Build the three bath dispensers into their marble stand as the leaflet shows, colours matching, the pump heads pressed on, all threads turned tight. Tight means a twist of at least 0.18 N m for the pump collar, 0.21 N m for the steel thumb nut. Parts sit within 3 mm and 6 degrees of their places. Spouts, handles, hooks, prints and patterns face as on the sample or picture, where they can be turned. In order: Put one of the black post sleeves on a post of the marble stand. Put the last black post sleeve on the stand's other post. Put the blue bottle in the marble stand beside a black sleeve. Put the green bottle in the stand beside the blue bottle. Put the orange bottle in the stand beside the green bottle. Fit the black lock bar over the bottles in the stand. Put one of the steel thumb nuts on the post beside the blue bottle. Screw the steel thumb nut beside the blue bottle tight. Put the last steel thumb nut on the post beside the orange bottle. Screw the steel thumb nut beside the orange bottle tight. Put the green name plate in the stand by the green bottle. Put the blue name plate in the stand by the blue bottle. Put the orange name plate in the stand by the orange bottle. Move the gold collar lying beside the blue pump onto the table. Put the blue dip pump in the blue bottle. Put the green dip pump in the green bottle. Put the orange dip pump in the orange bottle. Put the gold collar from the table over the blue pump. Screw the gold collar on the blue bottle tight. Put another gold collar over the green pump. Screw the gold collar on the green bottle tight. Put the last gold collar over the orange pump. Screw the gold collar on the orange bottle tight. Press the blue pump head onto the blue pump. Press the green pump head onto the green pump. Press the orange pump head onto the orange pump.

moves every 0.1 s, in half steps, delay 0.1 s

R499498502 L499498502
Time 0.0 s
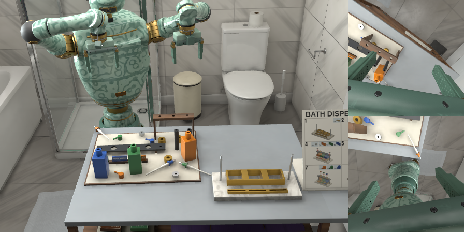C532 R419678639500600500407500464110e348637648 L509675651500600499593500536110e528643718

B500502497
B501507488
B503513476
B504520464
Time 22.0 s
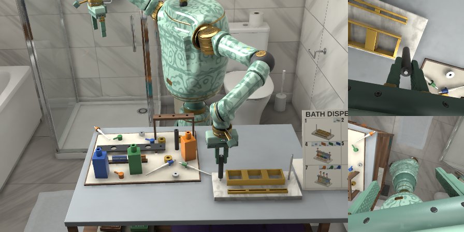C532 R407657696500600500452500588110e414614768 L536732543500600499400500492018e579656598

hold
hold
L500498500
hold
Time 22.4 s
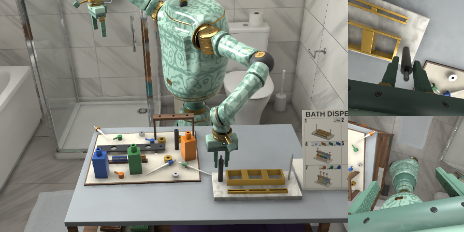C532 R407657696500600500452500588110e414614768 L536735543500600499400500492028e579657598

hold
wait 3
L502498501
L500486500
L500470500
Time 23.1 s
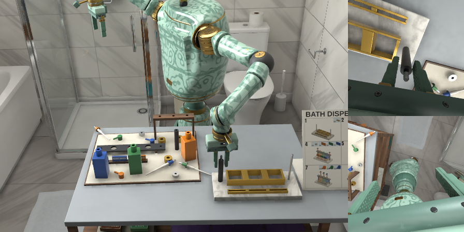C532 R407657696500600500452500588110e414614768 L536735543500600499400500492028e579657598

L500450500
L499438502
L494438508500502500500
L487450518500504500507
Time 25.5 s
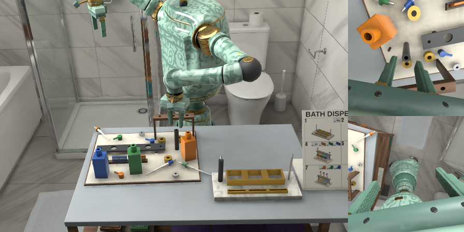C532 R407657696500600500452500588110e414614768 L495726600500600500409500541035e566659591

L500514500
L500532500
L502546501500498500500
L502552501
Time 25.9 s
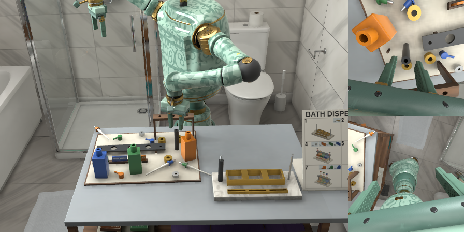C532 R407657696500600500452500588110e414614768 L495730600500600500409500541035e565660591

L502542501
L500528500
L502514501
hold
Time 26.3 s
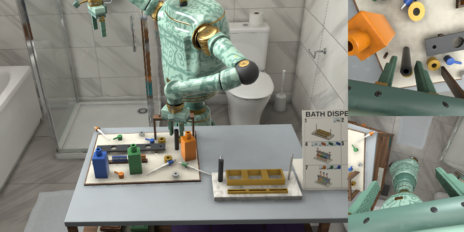C532 R407657696500600500452500588110e414614768 L495739600500600500408500540035e564662590

hold
L500498500500500500479
hold
hold
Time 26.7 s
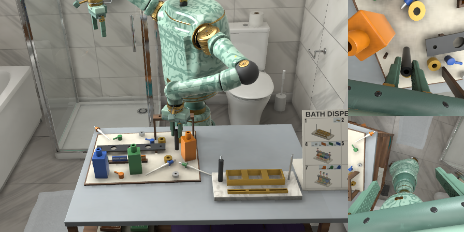C532 R407657696500600500452500588110e414614768 L495739600500600500408500540018e564662590

hold
L500496500
L500488500500500500494
L500478500
L500468500
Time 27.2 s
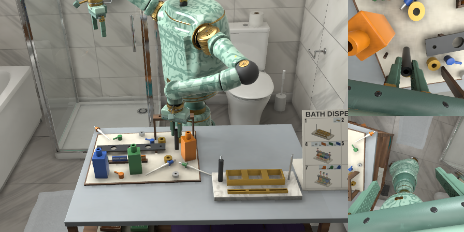C532 R407657696500600500452500588110e414614768 L495738600500600500408500540018e564662590

L502464501
L500470500
L500480500
hold
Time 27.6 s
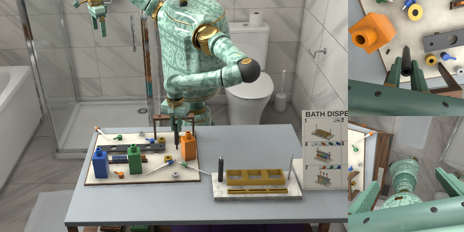C532 R407657696500600500452500588110e414614768 L495731600500600500408500540018e565660591

hold
hold
L502484501
L500464500
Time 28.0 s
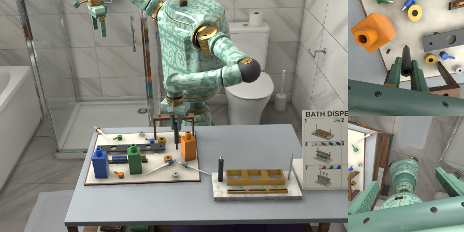C532 R407657696500600500452500588110e414614768 L495730600500600500408500540018e565660591

L500436500
L503416500
L516402494
L532400486
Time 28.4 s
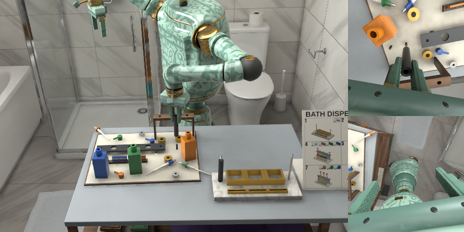C532 R407657696501600500452500588110e414614768 L495718599500600500408500540018e567658592

L554412472500502500500e550488526
L575430460e567496538
L592456453e576494552
L600478449e576488559
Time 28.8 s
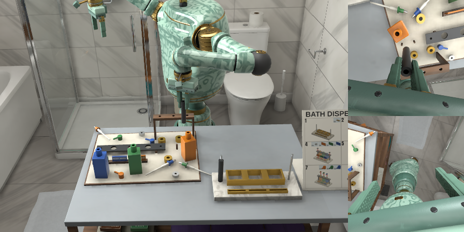C532 R407657696501600500452500588110e414614768 L506700594499600500409500541018e578655597

L604492447e571488563
L603494445
L605496445
L604496447498502499500
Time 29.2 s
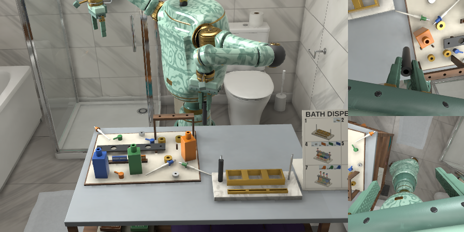C532 R407657696501600500452500588110e414614768 L527697583500600500409499541018e593653610

L604496447e532488545
L603496445
L603496445
L604496447
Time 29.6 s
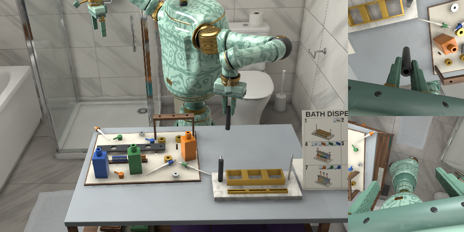C532 R407657696500600500452500588110e414614768 L548696571499600500409499542018e601650620

L604496447e507486515
L604498447498502499500e501490506
L605498445e497490498
L605496445e491488489
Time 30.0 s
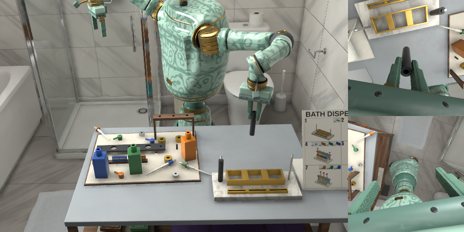C532 R407657696500600500452500588110e414614768 L570695560499600501409499542018e603646624

L603496445e485490480
L595500450e481494472
L579504458e480502469
L562510468e481502474
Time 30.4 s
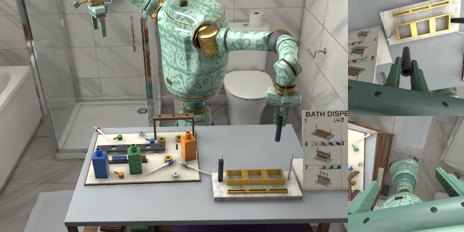C532 R407657696500600500452500588110e414614768 L589695550499600501409499542018e600645620

L544516480e487506481
L526516487
L512510494
hold
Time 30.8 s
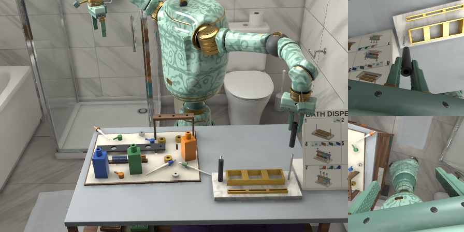C532 R407657696500600500452500588110e414614768 L601698543499600500409499542018e597646616

hold
L500498500
hold
hold
L502504501
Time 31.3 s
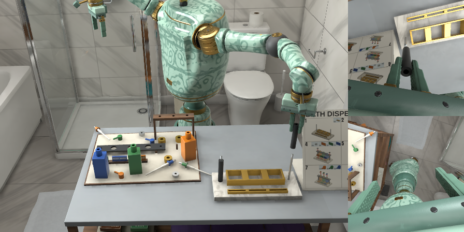C532 R407657696500600500452500588110e414614768 L601698543500600500409500542018e596646615

L502508501
L500510500
L500510500498502499500
L501512498
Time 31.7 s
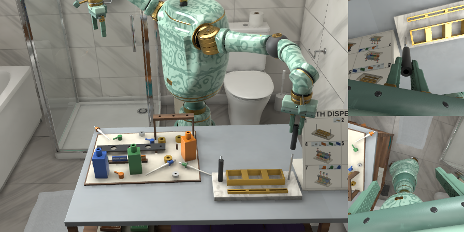C532 R407657696500600500452500588110e414614768 L601700543500600500409500542018e597647615

L503512500500500500500
L500510500
L502510501
L502510501
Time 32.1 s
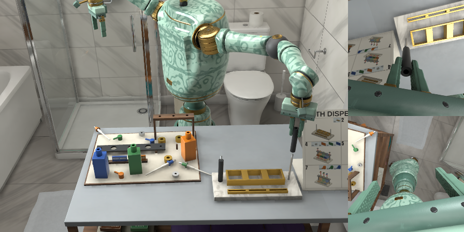C532 R407657696500600500452500588110e414614768 L601702543500600500410500543018e597648615

L503510500
L500508500
L500508500
L500508500
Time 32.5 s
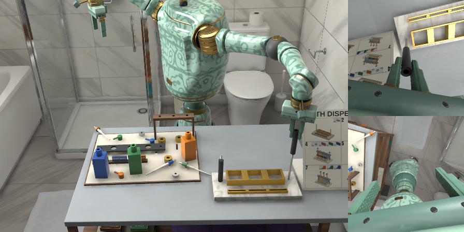C532 R407657696500600500452500588110e414614768 L602704542500600500410500543018e597649615

L500506500
L500506500
L502506501
hold
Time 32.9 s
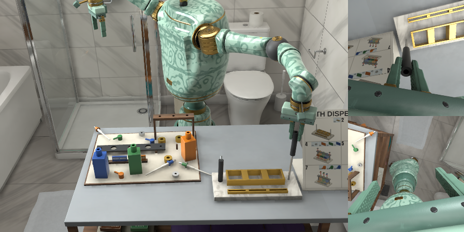C532 R407657696500600500452500588110e414614768 L602706542500600500410500543018e597650615

hold
hold
L499514502
L499530502
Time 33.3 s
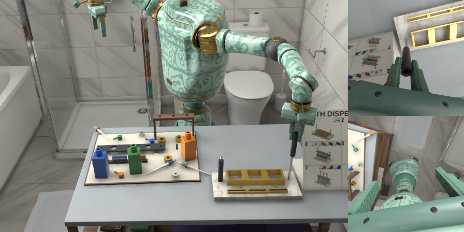C532 R407657696500600500452500588110e414614768 L602707542500600500410500543018e597650615

L500552500
L500570500e500536500
L500580500e498542499
L502578501e497540498
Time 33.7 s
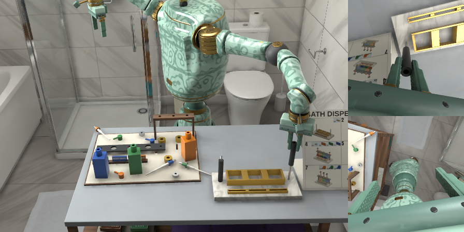C532 R407657696501600500452500588110e414614768 L602720542500600500410500543018e597655615

L502566501e495532497
L502552501e495526494
L502534501
L502524501501500498510
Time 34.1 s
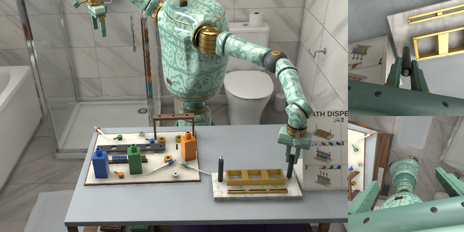C532 R407657696500600500452500588110e414614768 L602732542500600500410500543018e596662613

hold
L502502501
hold
hold
hold
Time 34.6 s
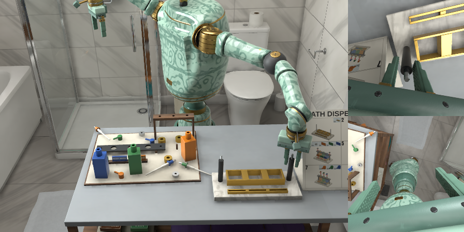C532 R407657696500600500452500588110e414614768 L602735542501600500410500543028e595663613

hold
L500484500
L500466500
L500446503
L496432502
